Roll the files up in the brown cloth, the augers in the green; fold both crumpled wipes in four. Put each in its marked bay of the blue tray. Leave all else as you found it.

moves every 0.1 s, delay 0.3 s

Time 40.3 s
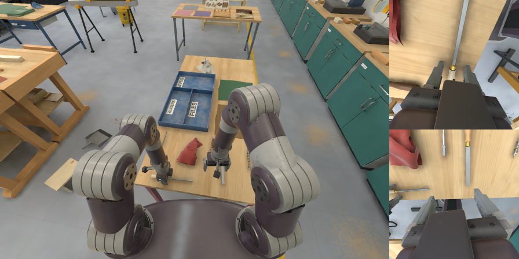C552 R526684329500600499600500499094e531559312 L459716330500600500486500401050e459590320 E500552

hold
hold
L500490499
L500479499
L500467500
L498460499500499500500
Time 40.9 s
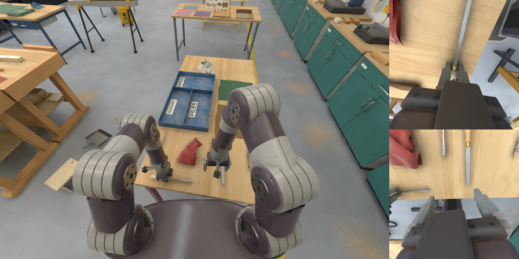C552 R526684329500600499600500499094e531559312 L459716330500600500486500401019e459590320 E500552

L485465499499496500500
L471476499499493500500
L461483499499490500500
L457485501500489500500
L456487501500488501500
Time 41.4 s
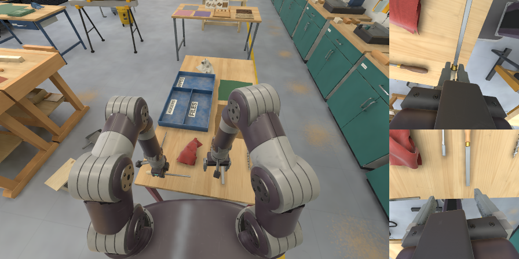C552 R526684329500600499600500499094e531559312 L455699330500600500490500400019e456574321 E500552

L455488500500488501500
L455491499500486501500
L454495497499485500500
L453497497499484500500
L454498497500484500500
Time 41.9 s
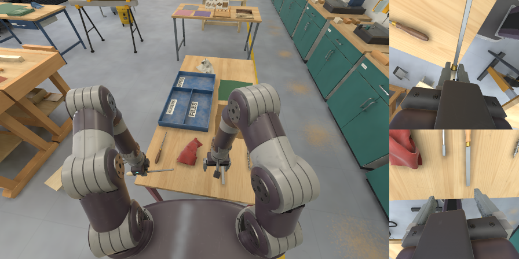C552 R526684329500600499600500499094e531559312 L432693329500600501512501401019e437566321 E500552

L454498496501484500500
L456499494501484500500
L464499495500487501500
L474499496500491501500
L486499498500495501500
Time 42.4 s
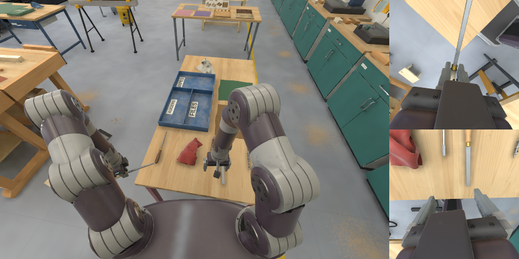C552 R526684329500600499600500499094e532559312 L410692327501600500537500407019e418566315 E500552

hold
hold
hold
hold
R493501503501500500460
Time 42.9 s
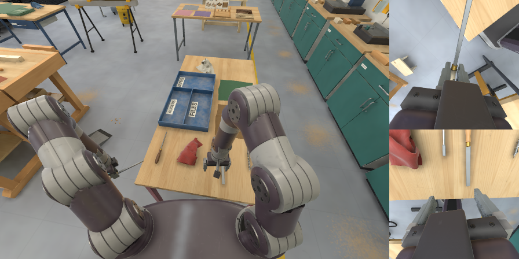C552 R526684329500600499600500499094e532559312 L398692326500600500551500414019e411568312 E500552

R483503507501501500460
R473506512502502500473
R467507515503502500500
R463507517503502501500
R462508517503502501500
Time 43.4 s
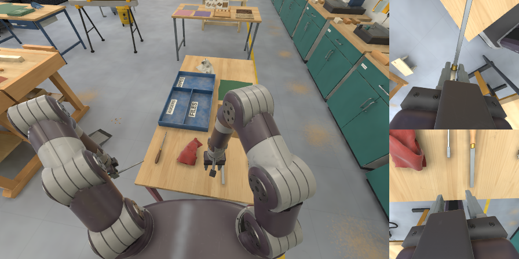C552 R523684331501600500600499498054e529561312 L398692326500600500550500414019e411568312 E500552

R463508517504502501500
R463507517504502501500
R463507517503502501500
R463508517503502500500
R463508517503501500500
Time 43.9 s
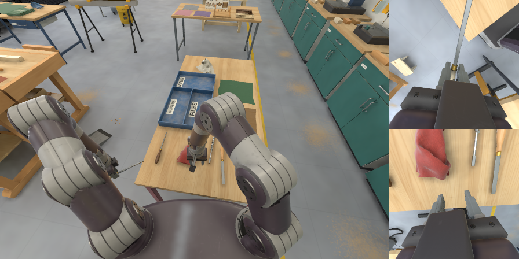C552 R501689341501600506600499494050e516568314 L398692326500600500550500414019e411568312 E500552

R463507518504502501500
R463507518504502501500
R463507517503502501500
R463508517503502501500
R464508517504502501500
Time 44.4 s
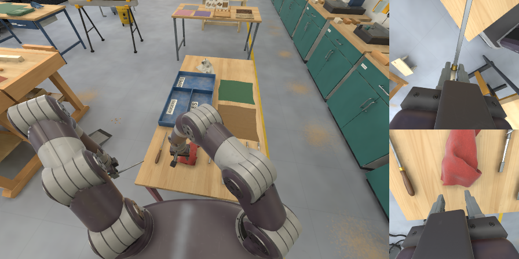C552 R481694351502599511599499490050e505578315 L398692326500600500550500414019e411568312 E500552

R464507517504502501500
R463507518504501500500
R463507518504502500500
R464507517503502501500
R471506514503501501500
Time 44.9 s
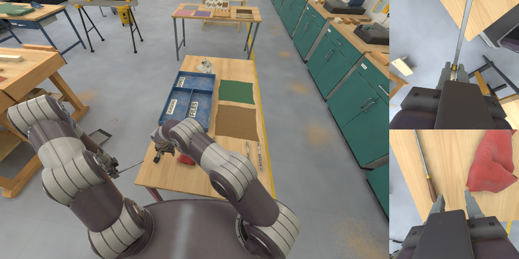C552 R461699361503599516599499486050e495592315 L398692326500600500550500414019e411568312 E500552

R480504510
R490501505502500501500
hold
hold
hold
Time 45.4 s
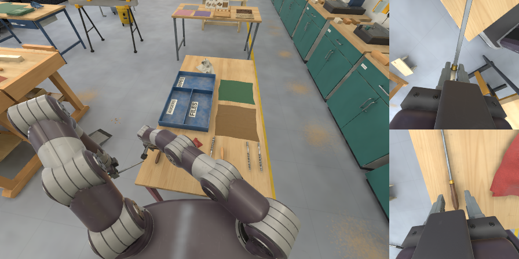C552 R446702369504598520599499484050e489613315 L398692326500600500550500414019e412568311 E500552

hold
hold
R502498498
R503498498
hold
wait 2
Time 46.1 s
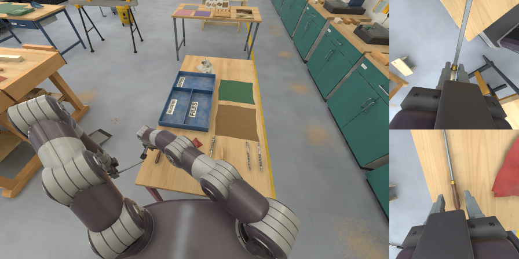C552 R445702369503598521599500483050e489614315 L398692326500600500550500414019e412568312 E500552

R501503500500500501500
R501508501501500502500
R502514503503500504500
R503519505504500505500
R503520505504499505500
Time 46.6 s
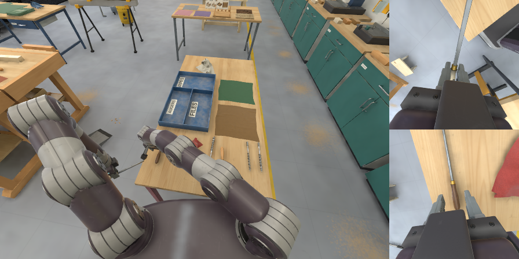C552 R446703369503598521599501484050e489614315 L398692326500600500550500414019e412568312 E500552

R502519504503499505500
R501515503503500504500
R501511502502500503500
R501505501
hold
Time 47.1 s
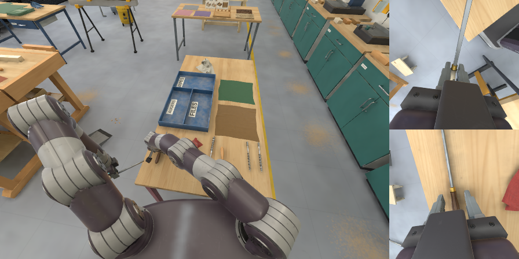C552 R446714372495596527598510485050e491619316 L398692326500600500550500414019e411568312 E500552

R501501500501500501500
hold
hold
R501502500500499501460
R501502500500499501460
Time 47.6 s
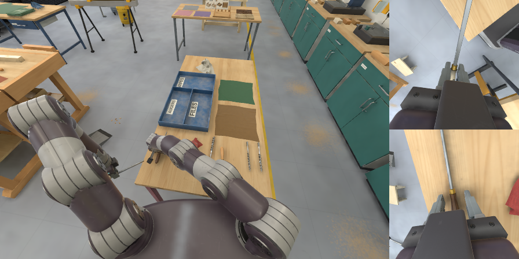C552 R446715373493596528598512484050e491621317 L398692326500600500550500414019e411568312 E500552

R501501500500500500465
hold
hold
hold
R502492497
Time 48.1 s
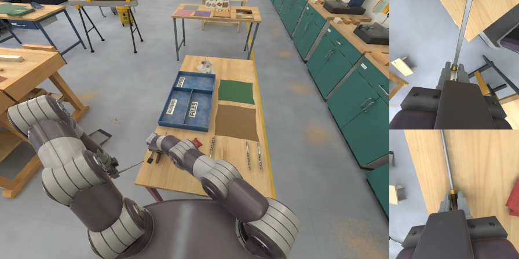C552 R446716373493596528598512485019e491621317 L398692326500600500550500414019e411568312 E500552

R503481495
R503468493
R505460489500500500500 L501498498500500500500
R511461487500497500500
R519469486500493500500
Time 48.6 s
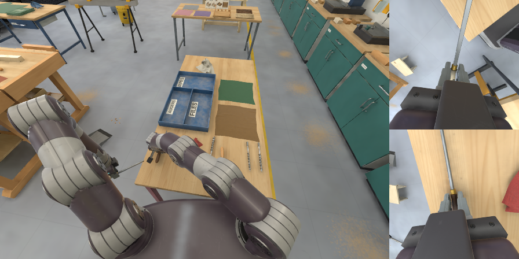C552 R447711372492596528598512485019e491616316 L398692326500600500550500414019e412568311 E500552

R528479484499489499500
R534485482499486499500
R537488480500484499500
R538489480500483499500
R538489480499484499500
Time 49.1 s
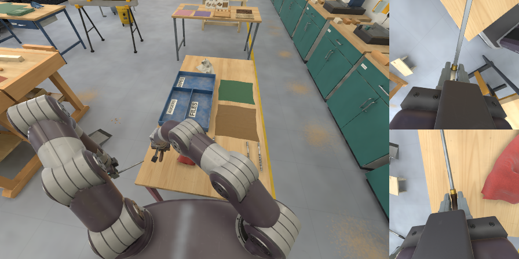C552 R456695365488595527599513498019e495592314 L398692326500600500551500414019e411568312 E500552

R538489481499484499500
R538489481500484499500
R539490481500484499500 L502499499
R539492482500483499500 L506498499500502500500
R538495483500483500500 L512498500500504500500
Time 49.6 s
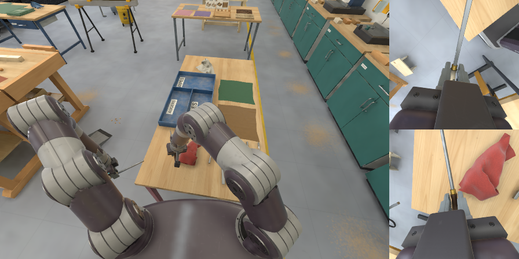C552 R475690354481596523595512528019e506576314 L398692326500600500551500414019e411568312 E500552

R538498486499483500500 L517498501500506501500
R537500488499483499500 L521498501500507500500
R536501489500483499500 L523497501500507500500
R536501489500484500500 L523497501500508500500
R537500488500484500500 L523498500500508500500
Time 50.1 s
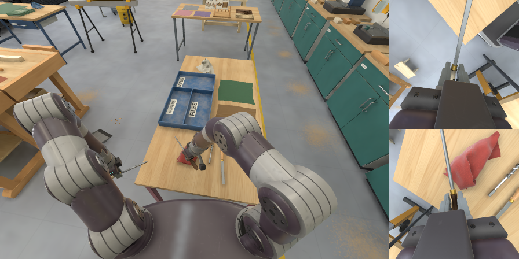C552 R495687346475595516582513556019e525574304 L403692327500600500544500410019e414567313 E500552

R537500488500484499500 L524498501500508500500
R537501489500483499500e518498501 L523497501501508500500e509499503
R537501489499483499500e518498505 L523497501500508500500
R537501489499483499500e518497506 L523498501500507500500e509498503
R536501489500484499500e518499503 L523498501500507500500
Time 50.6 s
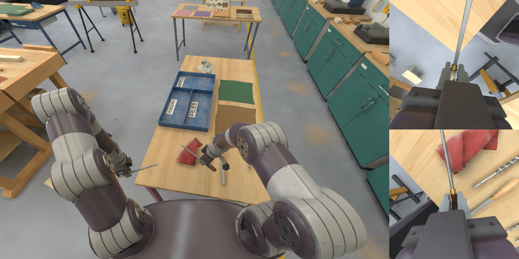C552 R513688340471595508562512578019e538575298 L416691328500600500531500405019e422565317 E500552

R536501489500484499500e518501501 L524498500500508500500
R537501488500483499500e518502501 L523497501500508500500
R537500488500483499500e518502501 L523497501500508500500
R537500489500483499500e518501502 L523498501500508500500
R537500489500483499500 L522498501500508500500
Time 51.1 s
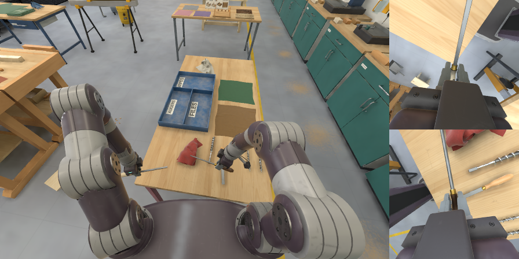C552 R533689335470596499535512593019e547575299 L428691329500600500516500401019e431564319 E500552

R536501489499484499500 L521498501500507500500
R529501491499487499500 L518498500500506500500
R521500494500490499500 L513498500500505500500
R511499496 L506498500
L501499499
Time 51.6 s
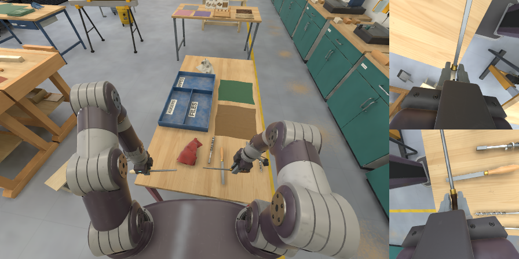C552 R550689329472596491508512599019e557576299 L439690330500600500503500400019e441564321 E500552

hold
hold
hold
hold
hold
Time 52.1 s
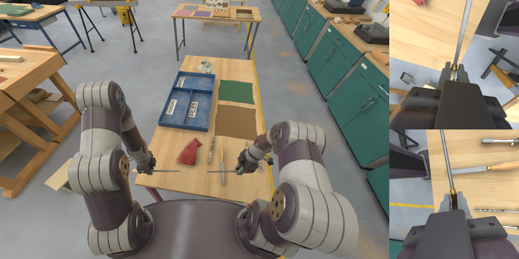C552 R555690328474596488500512599019e559576300 L442690330500600500499500400019e444563322 E500552

R499499499
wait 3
B498498501
B494490503
B488480507
B482470510
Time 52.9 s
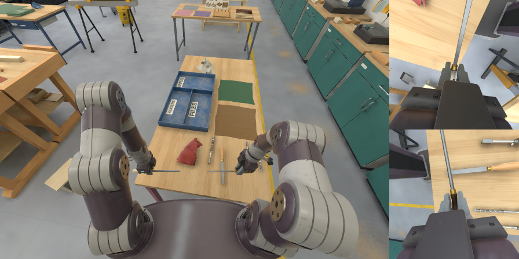C552 R555690328474596488500512599019e559576300 L442690330500600500499500400019e444563322 E500552

B476461513
B471453515
B469448517
B468446518
B467445518
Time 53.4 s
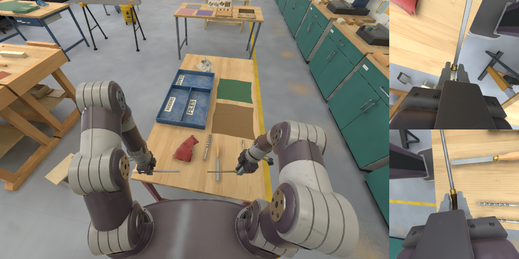C552 R556690327474596488500512599019e560576299 L443690329500600500499500400019e445563321 E500552

B467446518
B469449517
B473455515
B477463512
B483472509
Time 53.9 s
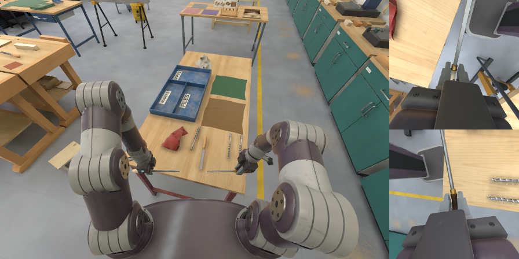C552 R555690328474596488500512599019e559576300 L442690330500600500499500400019e444563322 E500552

B489482506
B495492503
B498495504
B498491510
B495484518
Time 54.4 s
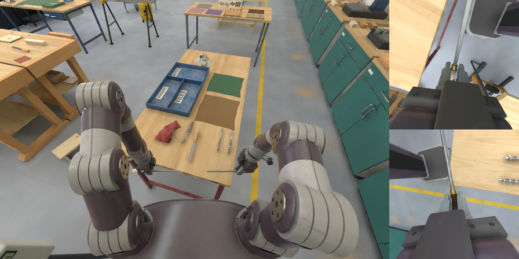C552 R554690328473596489500512599019e557576301 L441690330500600500499500400019e442563323 E500552

B493476526
B491468533
B490462540
B489456546
B488450552
